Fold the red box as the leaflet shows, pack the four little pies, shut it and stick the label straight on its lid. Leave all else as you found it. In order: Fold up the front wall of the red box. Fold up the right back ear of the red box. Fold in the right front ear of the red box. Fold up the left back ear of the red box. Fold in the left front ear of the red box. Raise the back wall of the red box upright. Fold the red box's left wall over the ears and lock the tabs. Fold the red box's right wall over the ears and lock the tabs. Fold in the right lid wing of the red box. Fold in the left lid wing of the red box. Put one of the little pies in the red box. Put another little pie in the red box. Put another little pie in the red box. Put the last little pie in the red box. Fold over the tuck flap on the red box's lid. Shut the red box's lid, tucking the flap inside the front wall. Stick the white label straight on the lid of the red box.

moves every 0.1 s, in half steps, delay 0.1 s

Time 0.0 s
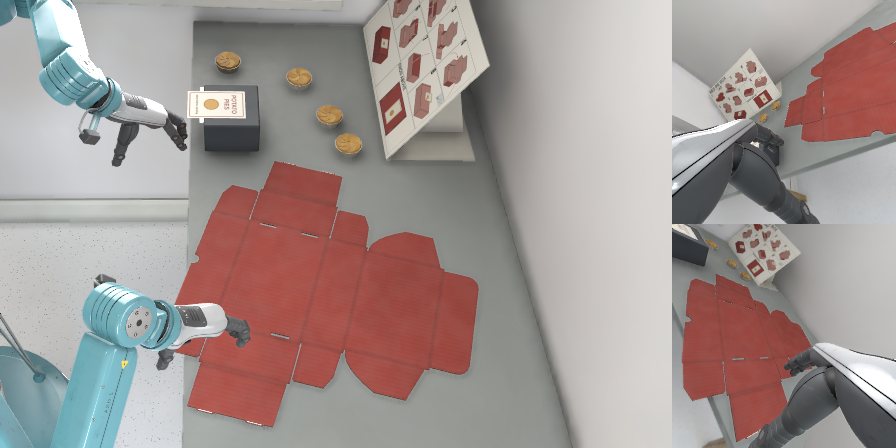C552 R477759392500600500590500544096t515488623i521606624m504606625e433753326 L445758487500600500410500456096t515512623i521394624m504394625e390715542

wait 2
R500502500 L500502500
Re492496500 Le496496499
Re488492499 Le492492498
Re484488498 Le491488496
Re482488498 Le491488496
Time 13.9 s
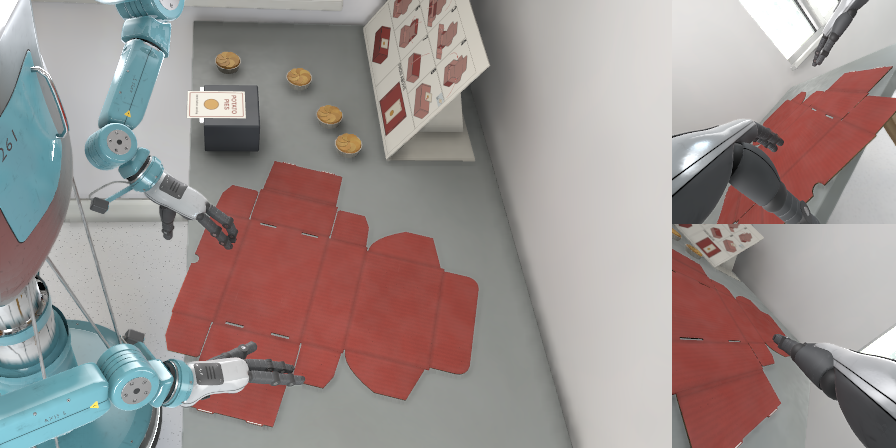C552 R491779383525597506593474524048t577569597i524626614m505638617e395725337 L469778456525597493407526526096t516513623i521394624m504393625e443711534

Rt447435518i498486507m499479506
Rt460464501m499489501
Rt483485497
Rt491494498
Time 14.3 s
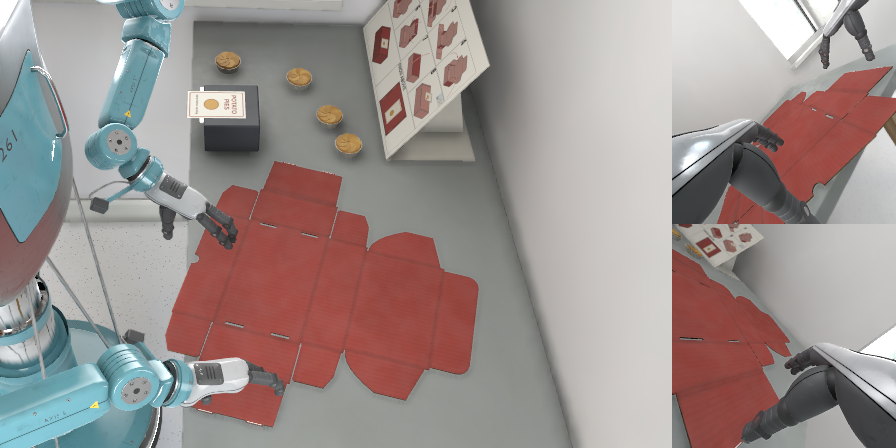C552 R491779383525597506593474524096t521492624i521606624m504607625e395725337 L469778456525597493407526526096t516513623i521394624m504393625e443711534

B501505497
B506518489
B511533480
B515544473
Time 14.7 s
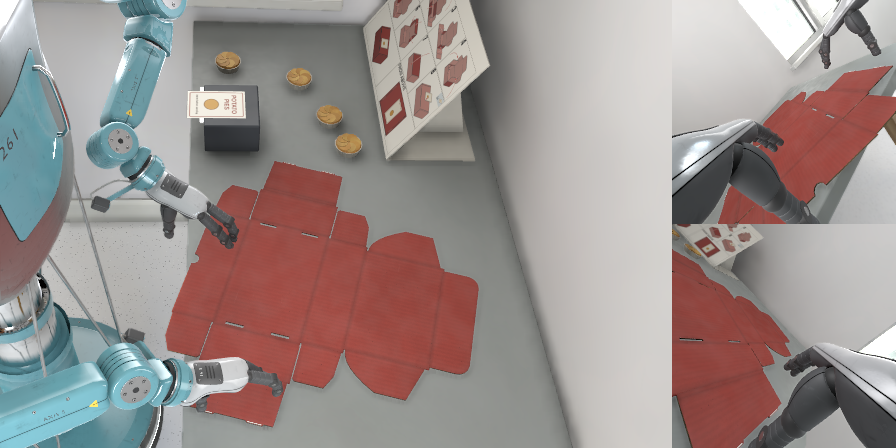C552 R492779384526596506594473522096t515488623i521605625m504606625e395725344 L471778458525597493408526528096t516513623i521394624m504393625e448711539

B518550470
B518550470
B515543474
B511532481
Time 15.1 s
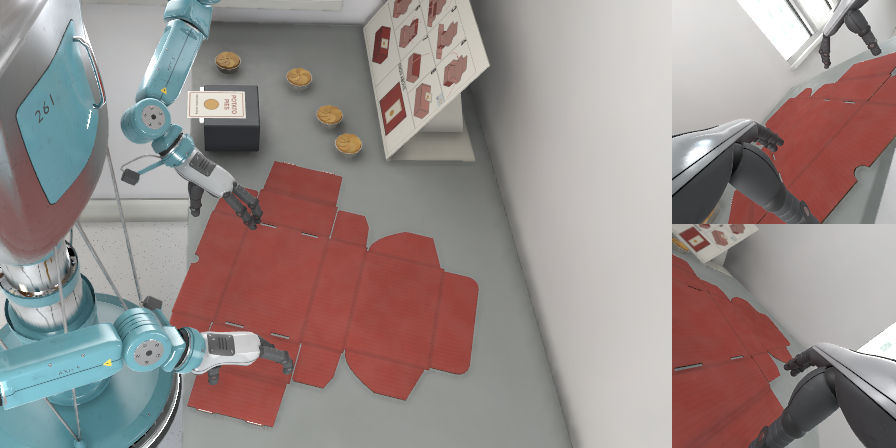C552 R496779396526597503596474514096t515488623i521605625m504606625e396725363 L482778472524597490410526536096t516513623i521394624m504393625e466711554

B506516490
hold
hold
hold
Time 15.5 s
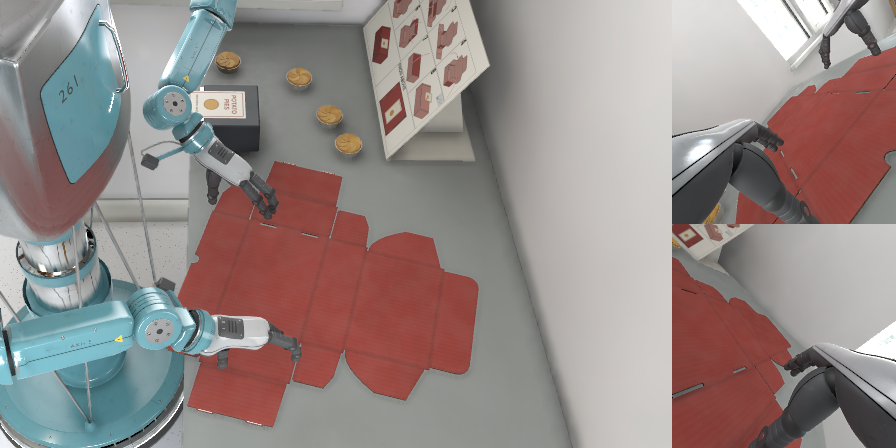C552 R498779399526597503596474511096t515488623i521605625m504606625e396725367 L486778475523597490411526539096t516513623i521394624m504393625e470711556

hold
hold
hold
hold
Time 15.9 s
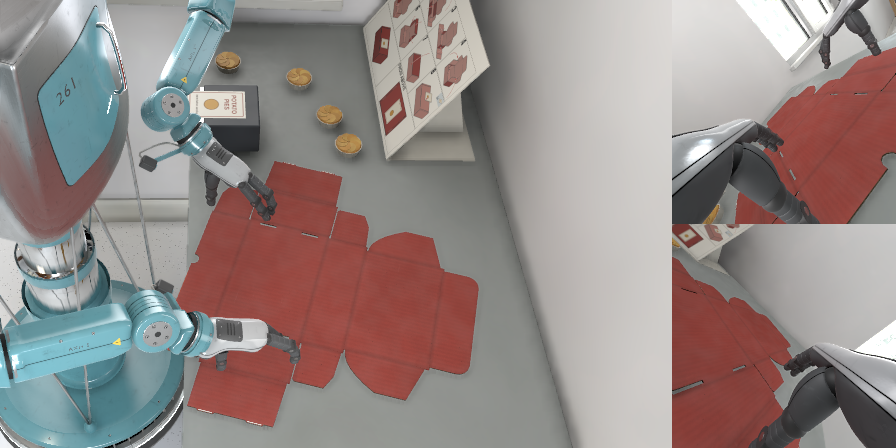C552 R498779399526597503596474511096t515488623i521605625m504606625e396725367 L486778475523597490411526538096t516513623i521394624m504393625e470711556

hold
hold
hold
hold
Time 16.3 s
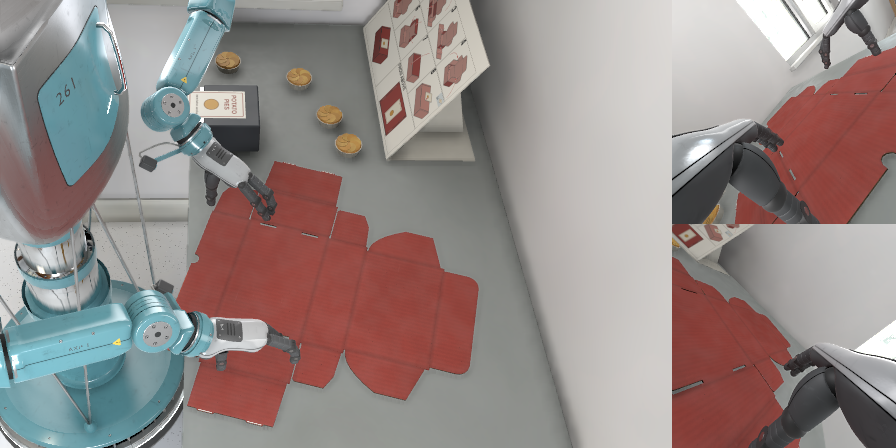C552 R498779399526597503596474511096t515488623i521605625m504606625e396725367 L486778475523597490411526538096t516513623i521394624m504393625e470711556

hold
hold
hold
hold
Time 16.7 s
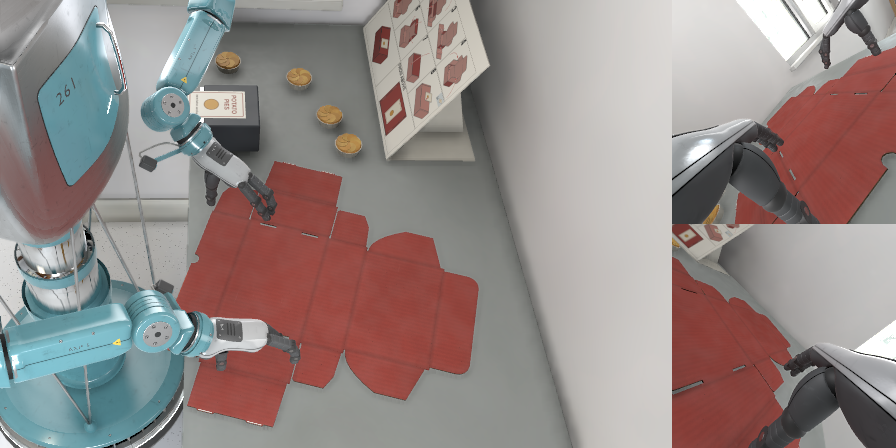C552 R498779399526597503596474511096t515488623i521605625m504606625e396725367 L486778475523597490411526538096t516513623i521394624m504393625e470711556

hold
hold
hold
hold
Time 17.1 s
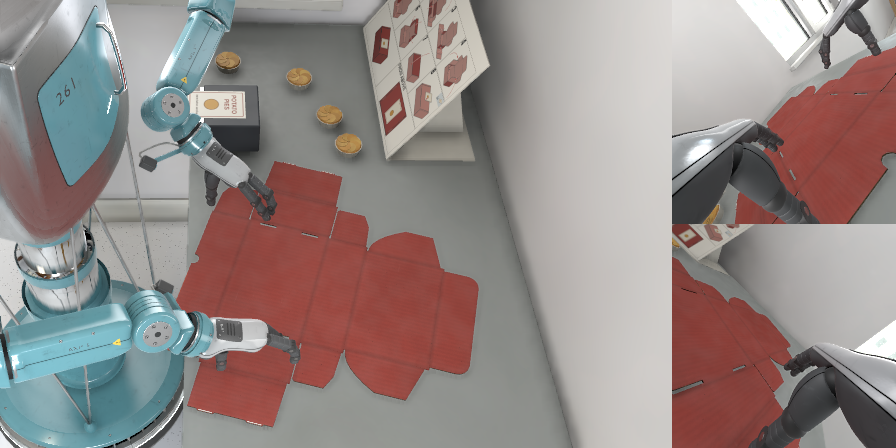C552 R498779399526597503596474511096t515488623i521605625m504606625e396725367 L486778475523597490411526538096t516513623i521394624m504393625e470711556

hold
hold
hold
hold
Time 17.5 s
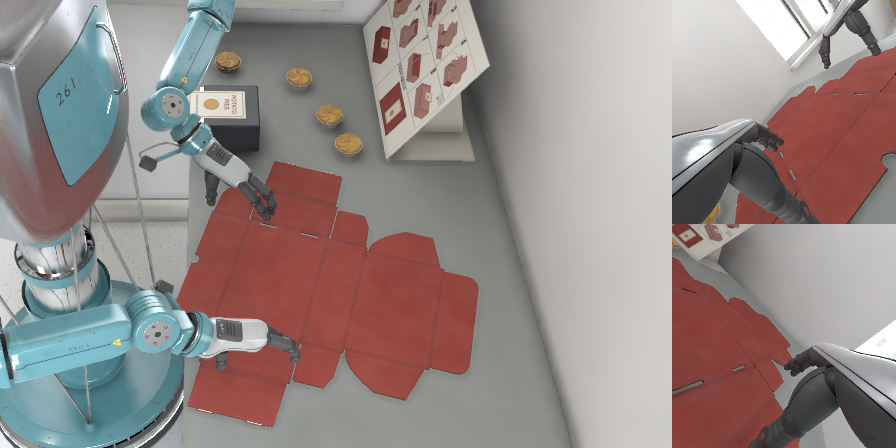C552 R498779399526597503596474511096t515488623i521605625m504606625e396725367 L486778475523597490411526538096t516513623i521394624m504393625e470711556

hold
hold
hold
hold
